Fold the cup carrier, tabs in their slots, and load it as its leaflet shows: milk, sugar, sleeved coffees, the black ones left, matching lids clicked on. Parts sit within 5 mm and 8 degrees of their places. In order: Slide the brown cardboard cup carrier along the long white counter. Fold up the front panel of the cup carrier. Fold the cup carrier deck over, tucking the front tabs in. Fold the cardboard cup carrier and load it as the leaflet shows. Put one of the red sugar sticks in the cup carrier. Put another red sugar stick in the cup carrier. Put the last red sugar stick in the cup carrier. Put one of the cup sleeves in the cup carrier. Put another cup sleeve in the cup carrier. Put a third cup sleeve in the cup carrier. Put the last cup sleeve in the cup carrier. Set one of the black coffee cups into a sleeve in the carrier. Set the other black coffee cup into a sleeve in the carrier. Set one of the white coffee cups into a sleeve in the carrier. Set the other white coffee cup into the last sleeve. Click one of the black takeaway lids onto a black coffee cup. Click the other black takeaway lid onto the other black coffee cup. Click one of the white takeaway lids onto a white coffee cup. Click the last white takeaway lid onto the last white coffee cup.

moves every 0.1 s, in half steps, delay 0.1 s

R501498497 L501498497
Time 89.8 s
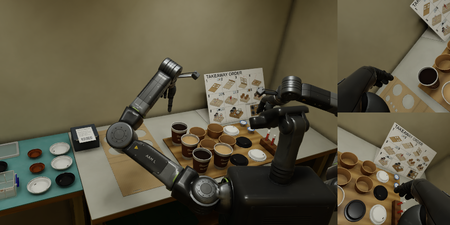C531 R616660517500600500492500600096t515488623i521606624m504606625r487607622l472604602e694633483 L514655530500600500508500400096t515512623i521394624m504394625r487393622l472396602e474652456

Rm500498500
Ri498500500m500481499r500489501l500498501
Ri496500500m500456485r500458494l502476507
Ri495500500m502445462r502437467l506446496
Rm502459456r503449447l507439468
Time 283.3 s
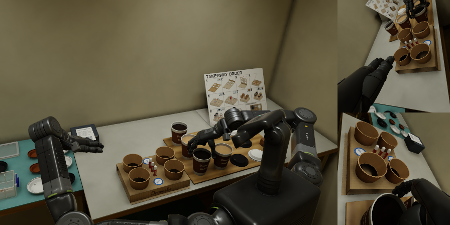C531 R555705508500600500403500523087t515497625i524597626m506601626r490540566l479539560e656660515 L438679451500600500448500415030t556396575i526357596m504347602r482355597l460377585e455668374

Rt500495500i500495500m500489500
Rt500501500i499500500m500500499
Rt501512501i499498501m500500499r500501498l500500498
Rt501524501i499495501m500498500r500500497l501500497
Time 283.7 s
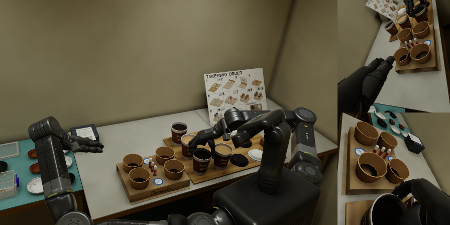C531 R554705508500600500403500523080t515498625i524593626m506592625r490540566l479539560e656660515 L438679451500600500448500415030t556396575i526357596m504347602r482355597l460377585e455668374

Ri500491501m500493500
Rt500518500i499487501m500491500r500500497l501501497
Rm500490500r500500497
Rl500500498
R502496499r500500497l500500498
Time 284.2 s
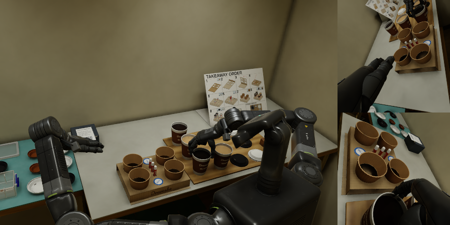C531 R554705509500600500403500523076t515502625i524593626m506592625r490540561l479540555e656660515 L438679451500600500448500415030t556396575i526357596m504347602r482355597l460377585e455668374

R504488499i499489500m500492499l500500498
R504478499
R502464499t501519500r499501498l500501498
R501456497e497476497
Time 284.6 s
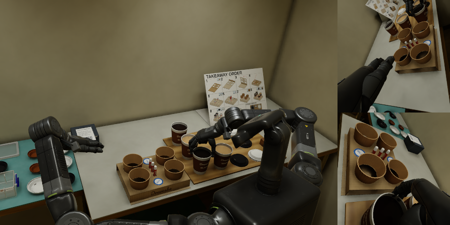C531 R555703509500600500403500523076t515502625i524593626m506592625r491540559l479540553e656660515 L438679451500600500447500415030t556396575i526357596m504347602r482355597l460377585e455668374

R501464497
Rr500501499l500501499
hold
hold
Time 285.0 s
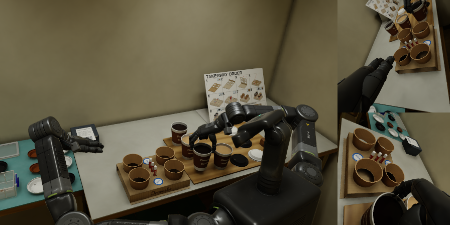C531 R554698508500600500403500523076t515502625i524593625m506592625r490541557l478541551e656656515 L438679451500600500448500415030t556396575i526357596m504347602r482355597l460377585e456668374

Rr500501499
R502490499
R502478499
R497460499
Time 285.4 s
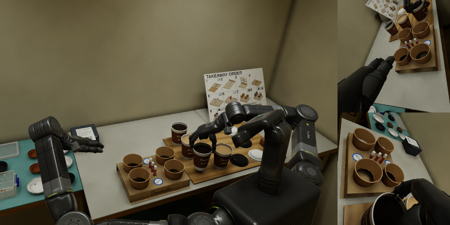C531 R554697508500600500403500523076t515502625i524593625m506592625r490542556l478542551e656656515 L438679451500600500448500415030t556396575i526357596m504347602r482355597l460377585e455668374

R489448498
R473438495
R455434493
R435438490
